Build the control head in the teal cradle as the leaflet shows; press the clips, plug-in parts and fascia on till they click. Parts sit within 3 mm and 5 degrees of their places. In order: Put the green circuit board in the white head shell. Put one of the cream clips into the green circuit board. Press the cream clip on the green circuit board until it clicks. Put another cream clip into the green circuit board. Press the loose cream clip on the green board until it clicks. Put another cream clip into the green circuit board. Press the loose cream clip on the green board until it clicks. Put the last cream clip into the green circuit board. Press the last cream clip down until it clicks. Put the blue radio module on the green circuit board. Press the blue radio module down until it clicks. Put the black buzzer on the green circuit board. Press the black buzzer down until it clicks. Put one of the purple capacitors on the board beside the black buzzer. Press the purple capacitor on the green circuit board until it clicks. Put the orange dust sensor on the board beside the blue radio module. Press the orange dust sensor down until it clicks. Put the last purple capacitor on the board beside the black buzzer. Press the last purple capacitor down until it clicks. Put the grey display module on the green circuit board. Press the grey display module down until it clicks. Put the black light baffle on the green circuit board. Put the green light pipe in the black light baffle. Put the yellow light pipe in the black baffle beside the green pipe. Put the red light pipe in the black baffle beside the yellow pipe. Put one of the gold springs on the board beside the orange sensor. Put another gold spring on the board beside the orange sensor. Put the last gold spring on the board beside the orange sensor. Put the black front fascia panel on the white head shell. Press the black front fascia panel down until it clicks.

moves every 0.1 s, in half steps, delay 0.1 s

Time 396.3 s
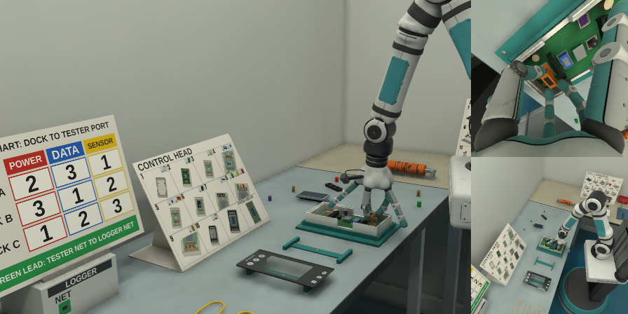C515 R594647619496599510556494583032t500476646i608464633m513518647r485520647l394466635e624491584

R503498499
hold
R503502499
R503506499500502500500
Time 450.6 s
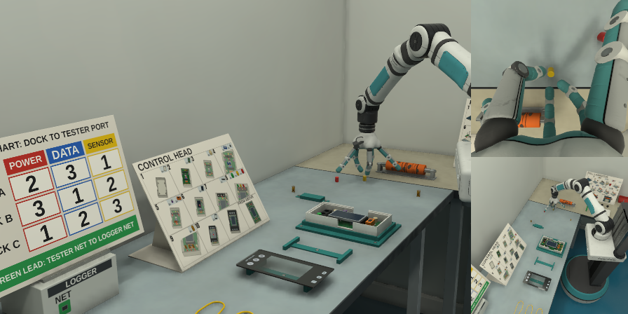C515 R619651747500600500499500600030t500477647i611464631m513518646r487518646l387463629e646529668

R497518498
R500518497t500505500m497496500r503496500
R500514497t500505500m497496500r503496500
R501506498t500505500m497496500r503496500
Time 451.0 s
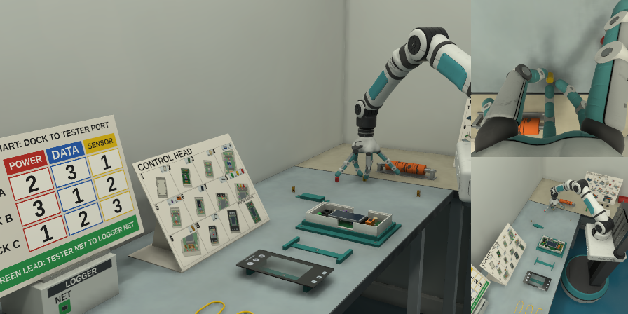C515 R619656746500600500499500600019t500483647i611464631m510514646r490514647l387463629e645531670

R501500498t500505500m497496500r503496500
Rt500505500m497496500r503495500
Rt500502500m497496500r502497500
Rt500503498i501500499m499498498r502497498l501501501
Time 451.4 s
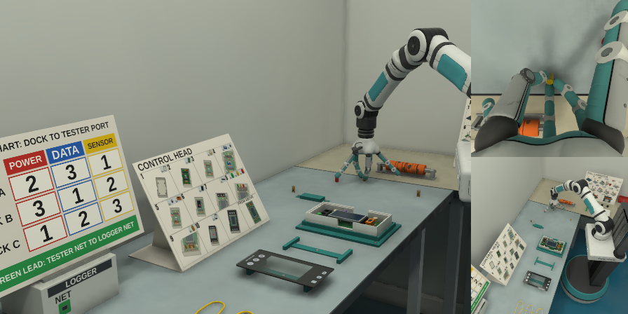C515 R619656746500600500499500600011t500487648i611464631m508511648r492511648l387463629e645531670

Ri500501500l504501503
Ri499501501m499499498l505502504
R501496498r501498498l505502504
R500488497
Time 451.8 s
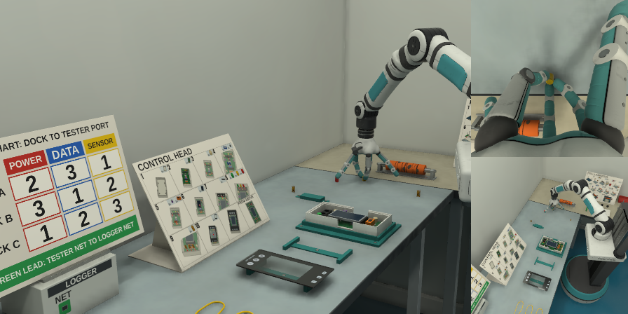C515 R619656746500600500499500600011t500487647i608465634m508511646r492511647l392465633e645531670

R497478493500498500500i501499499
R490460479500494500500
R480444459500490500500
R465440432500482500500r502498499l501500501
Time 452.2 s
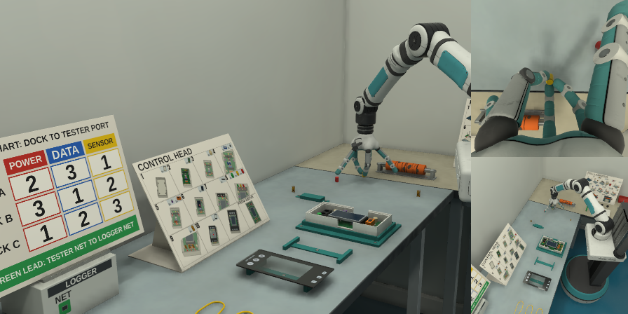C515 R616648742500600500495500600011t500487647i609465633m508512646r492511647l393466634e645524665

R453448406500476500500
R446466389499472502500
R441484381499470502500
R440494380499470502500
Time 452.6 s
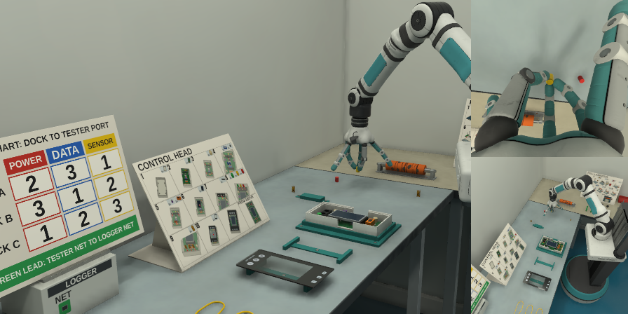C515 R604641719500600501474499597011t500487647i609464633m508512646r492511647l394466635e641510652

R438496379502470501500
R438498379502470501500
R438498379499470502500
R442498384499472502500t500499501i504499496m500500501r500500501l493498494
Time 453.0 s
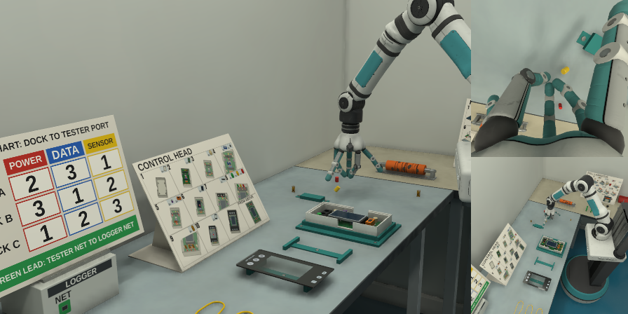C515 R590641693499600502453498588008t500490645i609464633m508510646r493510646l394466635e635503639

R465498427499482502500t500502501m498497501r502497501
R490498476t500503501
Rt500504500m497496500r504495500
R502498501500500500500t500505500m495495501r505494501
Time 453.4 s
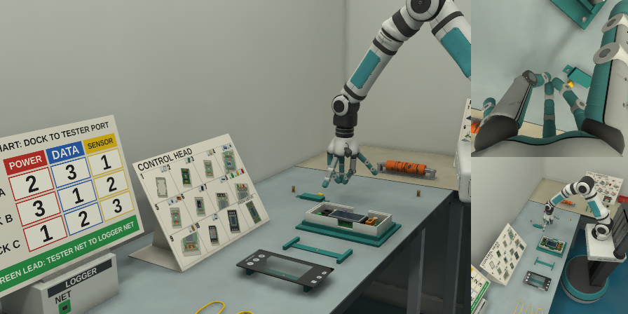C515 R586640684498600501446498584003t500492647i610464632m507508647r494507648l388464629e633501634

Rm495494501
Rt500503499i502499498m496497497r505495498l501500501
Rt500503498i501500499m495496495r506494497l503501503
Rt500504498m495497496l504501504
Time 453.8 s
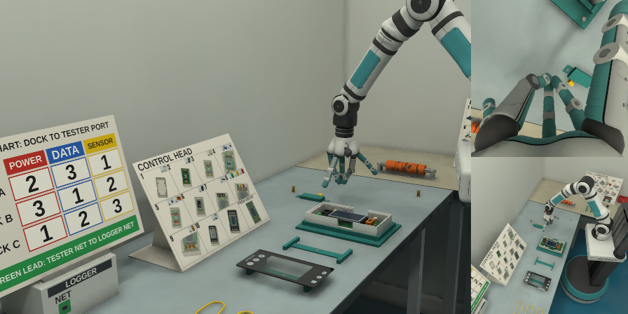C515 R585640684499600502446498584000t500494647i609464633m507506649r494505650l388464630e633501634

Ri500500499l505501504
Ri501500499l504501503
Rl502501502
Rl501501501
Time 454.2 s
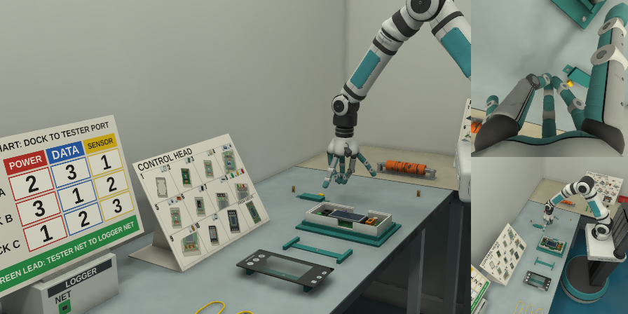C515 R586640684499600502446498584000t500494647i606466635m507506649r494505651l393465634e633501634

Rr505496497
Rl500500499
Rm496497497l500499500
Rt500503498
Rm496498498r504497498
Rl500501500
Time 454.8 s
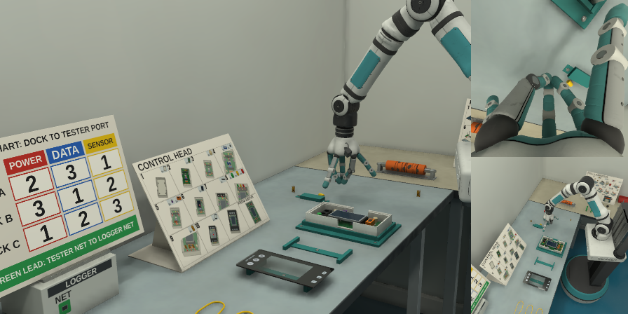C515 R586640684499600502446498584000t500493648i606466635m507505648r495503650l393465634e633501634

Ri504498497r504498498l499500499
R500500503499506502500t500496500m500504500r499504501l497500498
R498500506498516503500t500484500m508515500r490517501l495498496
R492498511495532504500t500472501i504499496m514522499r484525498l495498495
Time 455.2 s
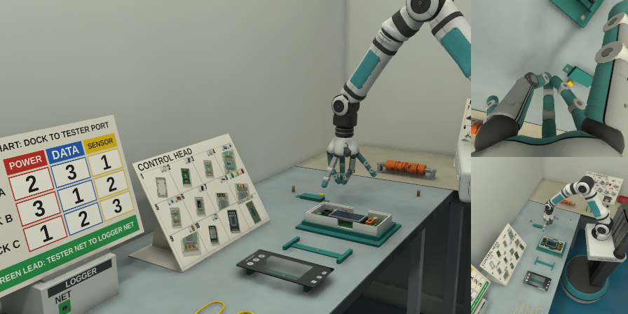C515 R585641684498600501451498587006t500488648i609464632m509509648r494506651l390464632e633501635

R489498516491546506500t500480499m512519499r488519496
R484498523490554508500t500486498i503499497m509513499r488517498l497499497
R482498526487560508500r494509498l498499498
R479498527485562507500
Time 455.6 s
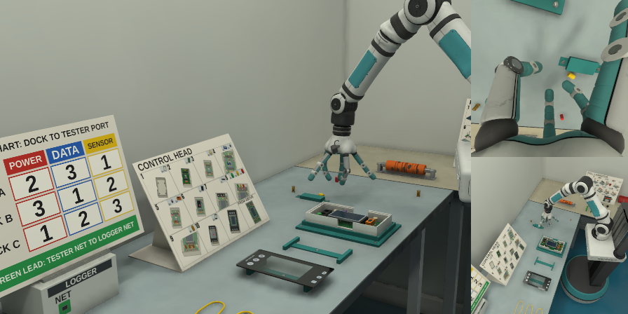C515 R581640689492600495489504599053t500465646i612463629m521527647r480527648l390464631e633504639

R482500526485562504500t500499500m500501500r499501499l497499497
R481498528485562504500
R480500525482562505500
R482508526482562502500
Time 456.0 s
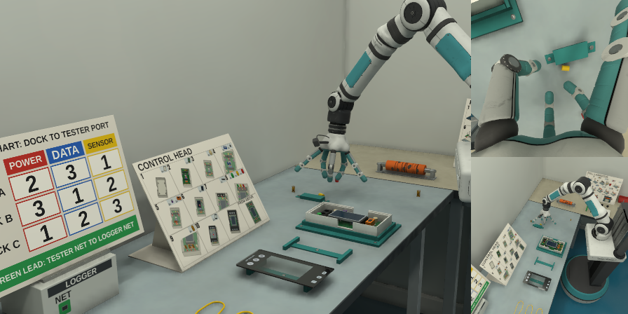C515 R576641695485598488535517592055t500464646i613463629m521528647r479528647l389464631e632509644

R482516526482560502500
R482526522482554502500
R487532518486544500500
R492526511490530500500
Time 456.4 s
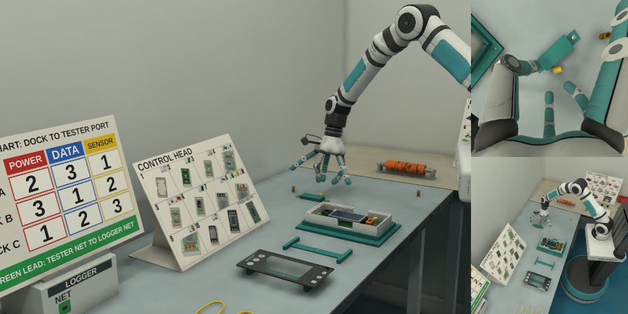C515 R572646700479596482569527567055t500464646i613463629m521528647r479528647l389464631e630516651

R497514505494516501500
R500504500
R501500498500502500500
hold
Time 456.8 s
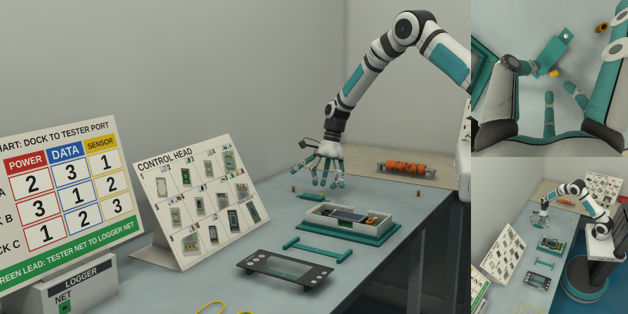C515 R572648701478596481574529561055t500464646i613463629m521528647r479528647l389464631e629518653

hold
hold
hold
R503498500
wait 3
R492502494
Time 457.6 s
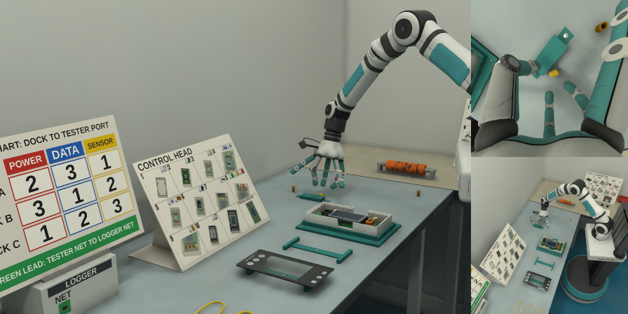C515 R572648701478596481574529561055t500464646i613463629m521528647r479528647l389464631e629518653

R484506489
R480510486
R481516489
R487522491
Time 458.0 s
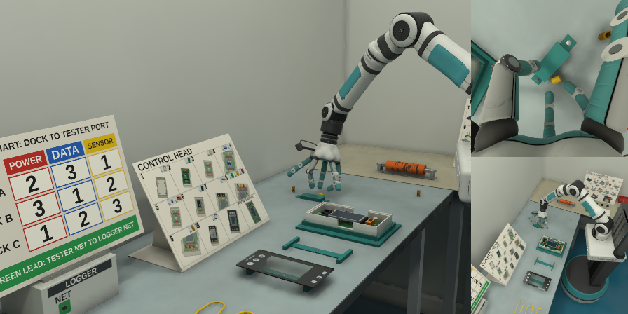C515 R567651699478596481574529561055t500464646i613463629m521528647r479528647l389464631e627520652

R495526494
R497520498
R500512500
hold
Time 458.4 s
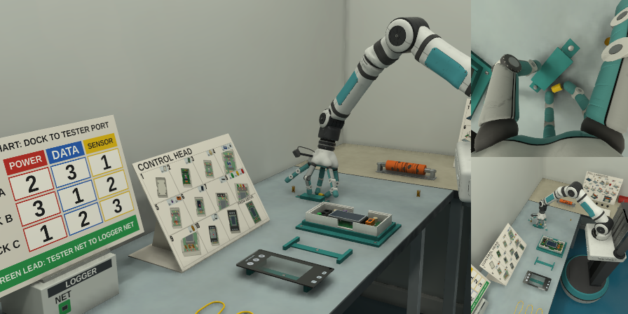C515 R566656698478596481574529561055t500464646i613463629m521528647r479528647l389464631e625524654

hold
Rm500501500
hold
Rt500501500m499499500r502499500l498500498
R503500500t500504500m497496500r504496500
R504500501
R504500501t500504500m497496500r503496500
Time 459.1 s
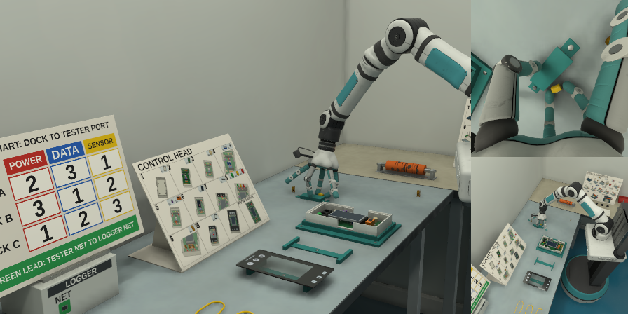C515 R567656698478596481574529561048t500467646i613463629m519525647r482525647l390464632e625524654

R504500501t500504500m497496500r503496500
R504500501t500504500m497496500r503496500
Rt500504500m498499500r503496500
R503498500t500504500m500501500r500501500
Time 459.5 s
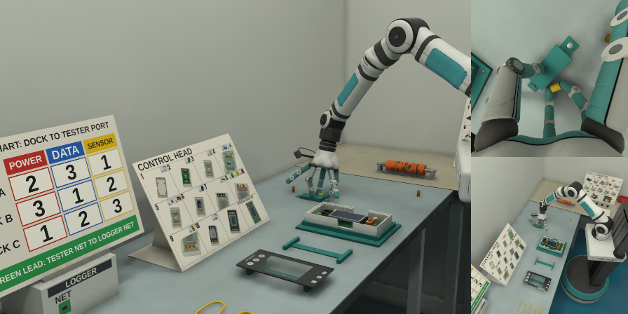C515 R567657699478596481574529561039t500472646i613463629m517522647r484521647l390464632e625524654

Rt500504501m500502500
Rt500504501
Rt500505500
Rt500506500
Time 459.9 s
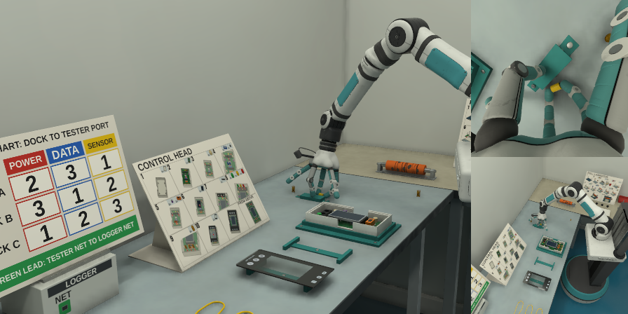C515 R567657699478596481574529561037t500477647i613463629m518523647r483522647l390464632e625524654

Rt500506500
Rt500505500
Rt500506500
Rt500506500
